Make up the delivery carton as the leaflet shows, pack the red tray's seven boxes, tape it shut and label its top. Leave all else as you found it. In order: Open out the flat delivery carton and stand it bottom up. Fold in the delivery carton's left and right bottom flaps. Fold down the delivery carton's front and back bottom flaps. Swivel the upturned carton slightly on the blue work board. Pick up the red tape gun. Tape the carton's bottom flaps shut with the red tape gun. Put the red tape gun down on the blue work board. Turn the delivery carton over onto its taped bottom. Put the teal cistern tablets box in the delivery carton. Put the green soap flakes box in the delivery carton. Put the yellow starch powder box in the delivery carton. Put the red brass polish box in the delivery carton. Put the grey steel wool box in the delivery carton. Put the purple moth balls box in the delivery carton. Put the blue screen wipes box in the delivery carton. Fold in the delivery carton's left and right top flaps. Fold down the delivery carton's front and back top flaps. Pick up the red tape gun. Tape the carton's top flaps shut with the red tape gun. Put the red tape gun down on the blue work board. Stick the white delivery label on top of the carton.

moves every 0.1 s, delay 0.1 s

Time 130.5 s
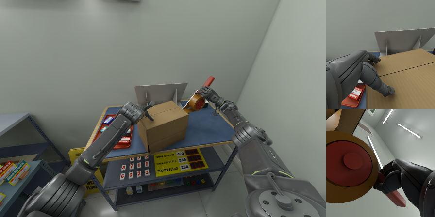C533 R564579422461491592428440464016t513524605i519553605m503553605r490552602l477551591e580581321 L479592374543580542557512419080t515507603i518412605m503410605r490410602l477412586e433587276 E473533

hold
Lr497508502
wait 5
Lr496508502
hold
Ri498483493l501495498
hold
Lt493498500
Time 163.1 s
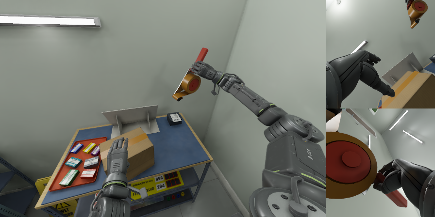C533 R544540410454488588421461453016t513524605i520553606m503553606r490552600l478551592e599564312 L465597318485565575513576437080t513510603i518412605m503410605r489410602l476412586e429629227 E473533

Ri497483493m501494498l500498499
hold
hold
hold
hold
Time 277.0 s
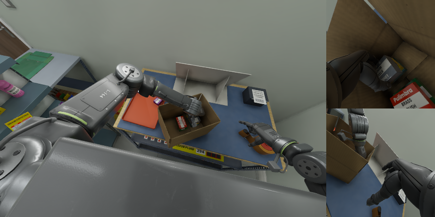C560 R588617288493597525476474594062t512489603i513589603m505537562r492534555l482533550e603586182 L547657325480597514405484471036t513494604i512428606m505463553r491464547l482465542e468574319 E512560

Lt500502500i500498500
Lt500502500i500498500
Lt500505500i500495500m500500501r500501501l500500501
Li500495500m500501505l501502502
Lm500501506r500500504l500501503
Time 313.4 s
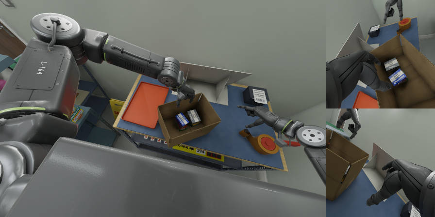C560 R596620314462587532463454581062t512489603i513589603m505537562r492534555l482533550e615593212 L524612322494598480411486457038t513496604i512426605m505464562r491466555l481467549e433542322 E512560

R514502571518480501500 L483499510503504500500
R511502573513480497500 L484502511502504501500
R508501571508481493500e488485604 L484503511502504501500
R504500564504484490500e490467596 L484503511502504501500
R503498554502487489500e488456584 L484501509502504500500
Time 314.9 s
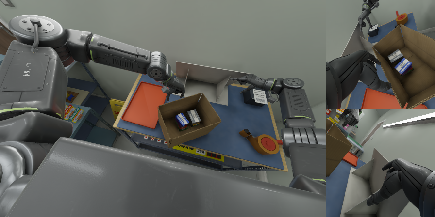C560 R603621357456584532432446549062t512489603i513589603m505537562r492534555l482533550e606587269 L514612329492599486407487465038t513496604i512426605m505464562r491466555l481467549e425542319 E512560

B479487527
R499497495500500500500 B467479541
B458473552
R500497493 B453469560
B451467563
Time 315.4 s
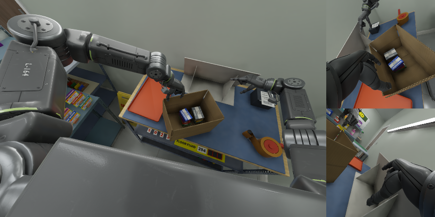C560 R604621356456584532432446549062t512489603i513589603m505537562r492534555l482533550e607587267 L514612328492599486407487465038t513496604i512426605m505464562r491466555l481467549e424542314 E512560

L501501501 B451467563
B454470559
B461474551
B470480540
B480487526
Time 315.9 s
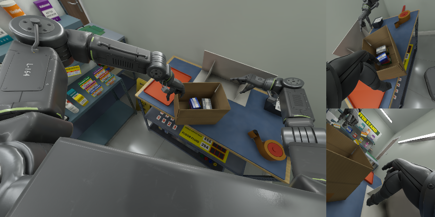C560 R603621358456584532432446549062t512489603i513589603m505537562r492534555l482533550e606586271 L514612330492599486407487465038t513496604i512426605m505464562r491466555l481467549e425542319 E512560

B491494511
hold
hold
hold
hold
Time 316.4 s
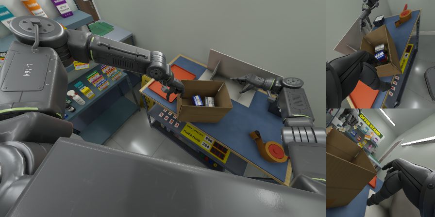C560 R603622358456584531432446549062t512489603i513589603m505537562r492534555l482533550e606586270 L514613330492599486407487465038t513496604i512426605m505464562r491466555l481467549e425542320 E512560

hold
hold
hold
hold
hold
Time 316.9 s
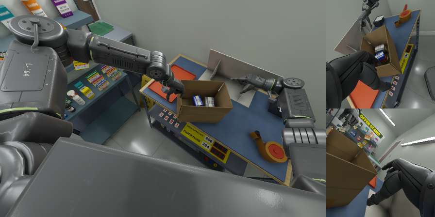C560 R604621357456584532432446549062t512489603i513589603m505537562r492534555l482533550e606586270 L514612330491599486407487465038t513496604i512426605m505464562r491466555l481467549e425542320 E512560

hold
hold
hold
hold
Lt507496501i501495499m500500502
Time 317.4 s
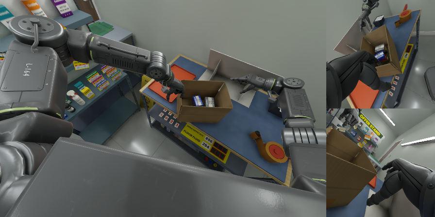C560 R604621357456584532432446549062t512489603i513589603m505537562r492534555l482533550e606586269 L514612329492599486407487465038t513496604i512426605m505464562r491466555l481467549e425542320 E512560

Lt531479498i503481496m499497517r501503507l500500501
Lt545458486i505470489m498468541r498488534l499498519
Lt538441470i507463480m498424531r495448544l492475537
Lt507437461i507475484m499416507r494418522l487443529
Lt489455470r496424492l486434503
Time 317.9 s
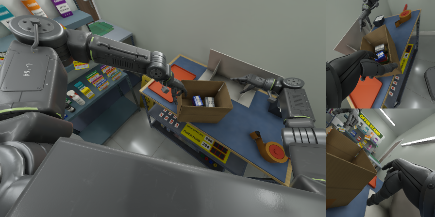C560 R604621357456584532432446549062t512489603i513589603m505537562r492534555l482533550e606586269 L514612329492599486407487465033t563448586i518390591m503414606r488439599l480456580e425542320 E512560

Lt484476483i503494493m501478486l490455486
Lt492492495i501496495m501492492
Lt495498500m500494494l499495494
Lm500496497l500498498
Rt500499500i500501500m500500501 Lt498499500m500498498
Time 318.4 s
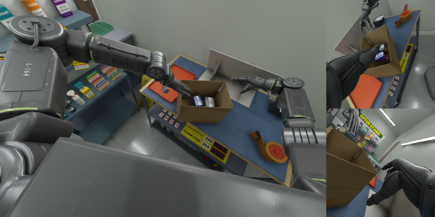C560 R604621357456584532432446549062t512489603i513589603m505537562r492534555l482533550e606586269 L514612329492599486407487465025t547413563i522380581m504372586r485379583l467398572e425542320 E512560

Rt500494498i501508497m499504512r499500506l500500501 Lr500500499
Rt498487493i503515492m498526531r498509527l500501515
Rt499484490i504517489m498551532r496539541l497521535 Lm500501500
Rt500487490i504513491m499562517r497570527l492556530 Lt501500500m500501500
Rt501492492i502510492m500551498l491570504 Lm500497496
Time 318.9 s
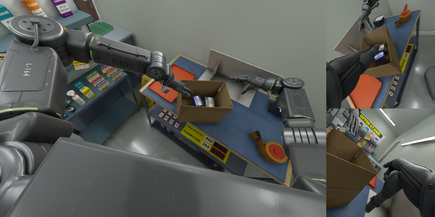C560 R604621357456584532432446549081t511475595i516603597m503571597r489554593l481541578e606586269 L514612329492599486407487465023t547413563i522380581m504374590r485379582l467397572e425542320 E512560

Rt501496495i501507493r501540491l495549488 Lm500496495
Ri501505495r502517492l499522484 Lt499499500
Ri501504495r501508495l501507492
Ri500503495m500501499 Lt501500500
Lt501500500 E490497
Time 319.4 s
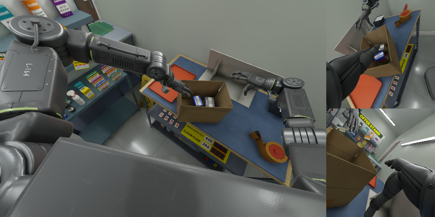C560 R604621357456584532432446549081t513469589i518609593m503610591r490610589l474604571e606586269 L514612329492599486407487465023t547413563i522380581m504374589r485379582l467397572e425542320 E512560

Lm500501500 E465489
Ri500499500 Lt501500500m500497496 E433480
Lt499500500 E410473
E407472
Lt499500500m500497496 E427477
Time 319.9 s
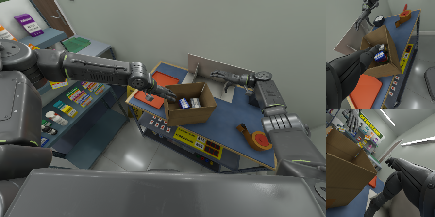C555 R565623380449584518421446528081t513469589i517610590m503610591r489611588l474605571e592588296 L487614328496599484421487440024t548413562i522380581m504374589r485379582l467397572e404543294 E495555

Lt499499500
Lm500501500
Lt499499500m500497497
Lt501500500
hold
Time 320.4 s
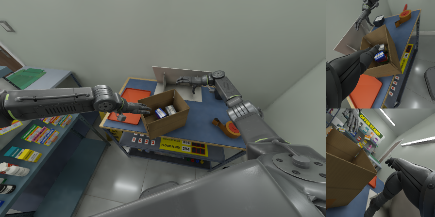C552 R535624388446584508417446512081t513469589i517610590m503610591r489611588l474605571e578589312 L468615322499599484434487426023t547413562i522380581m504374589r485379582l467397572e394545273 E484551

Lm500500499
Lt499500500m500500499
R493493496 L489501498501502501500
R480481492e511501494 L466505498504507504500m500501500
R467474487e514503491 L446513497506510505500m500497496
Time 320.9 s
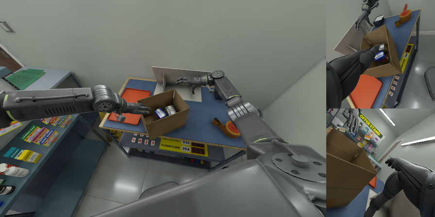C552 R533623388446584508417446512081t513469589i517610590m503610591r489611588l474605571e579590311 L466615322498599485433487427023t546413562i522380581m504374590r485379582l467397572e391545270 E484551

R462478483e510505491 L437523493506510504500
R461490483e502508493 L447533494504508503500
R465505484e495512494 L473542503502506502500
R471516488e490514494 L497541510501504502500
R482521492e489514495 L512530512
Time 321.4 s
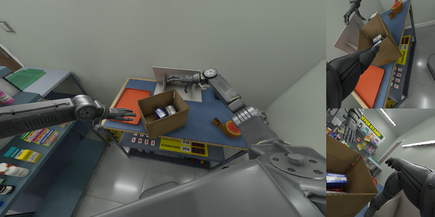C552 R518618382447584508416446512081t513469589i517610590m503610591r489611588l474605571e582593308 L446628323491599492425488435023t546413562i522380581m504374589r485379582l467397572e387552264 E484551

R490517495 L514515508
R496509496 L510505503m500501500
L504500499m500497496
R499499497
hold
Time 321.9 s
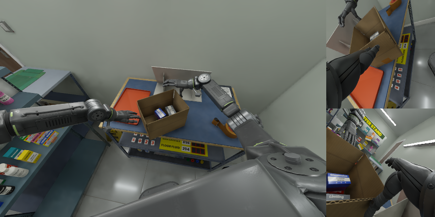C552 R513623380446584508417446512081t512469589i517610590m503610591r489611588l474605571e579596306 L449634325490599492424487436023t546413562i522380581m504375590r485379582l467397572e389554267 E484551

R500499499500501500500 Lm500497496
R500499499
Rt501500500 Lm500501500
Lm500497497
hold
